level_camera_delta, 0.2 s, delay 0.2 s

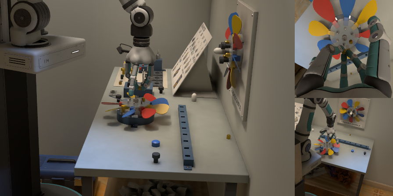R -10 480 1614, 0 100 0, 100 0 -2, 8, tips 0 -12 147, 89 -29 145, 7 10 147, -7 10 146, -89 -29 145. Camera 614, 1 31 95, 100 -3 0

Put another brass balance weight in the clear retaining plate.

R478538486499499501492t500513493i500499499m494489493r506492495l500500500
